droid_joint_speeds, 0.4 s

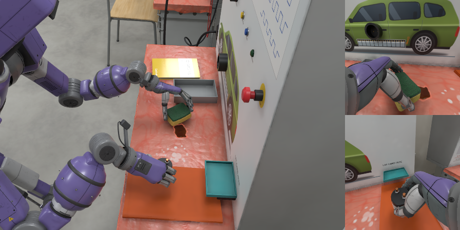R joints 61 25 -28 119 17 -86 82, 577 -96 932, 31 52 -79, 85 -52 -1, 46, tips 15 14 124, 21 74 126, 3 75 125, -13 67 122. L joints 48 21 1 103 28 -65 37, 619 233 867, 34 -47 -81, -91 -40 -15, 89, tips 15 7 124, 21 -97 126, 4 -98 125, -13 -93 121. Torso joints 386. Camera 594 -766 1772, 0 74 -68, 100 3 4

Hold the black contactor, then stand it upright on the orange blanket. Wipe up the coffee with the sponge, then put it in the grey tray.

[0.00, 0.03, 0.03, -0.01, 0.02, 0.03, -0.01, 0.68, 0.000, 0.000, 0.000, 0.000, 0.000, 0.000, 0.000, 0.000, 0.000, 0.000, 0.000, 0.000, 0.00, 0.00, 0.00, 0.00, 0.00, 0.00, 0.00, 0.10, 0.000, 0.003, 0.000, 0.000, 0.000, 0.000, 0.000, 0.000, 0.000, 0.000, 0.000, 0.000, 0.000]
